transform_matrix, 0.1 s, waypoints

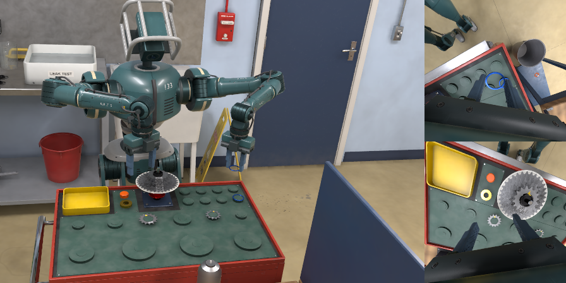R 490 -137 1127, 0 0 -100, -40 92 0, 75. L 451 222 1067, 1 -1 -100, 75 66 0, 41. Base. Camera 1816 -495 1898, -82 37 -43, 37 92 9
right matrix: -0.917 -0.398 -0.002 0.490 -0.398 0.917 0.002 -0.137 0.001 0.003 -1.000 1.127; gripper: 0.075
left matrix: -0.661 0.750 0.011 0.451 0.750 0.661 -0.006 0.222 -0.012 0.004 -1.000 1.067; gripper: 0.041
base: 0.000 0.000 0.000

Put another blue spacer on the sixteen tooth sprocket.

right matrix: -0.951 -0.310 0.004 0.518 -0.310 0.951 -0.002 -0.177 -0.004 -0.003 -1.000 1.079
left matrix: -0.663 0.749 0.009 0.449 0.749 0.663 0.003 0.172 -0.004 0.009 -1.000 1.118; gripper: 0.032
base: 0.000 0.000 -0.001
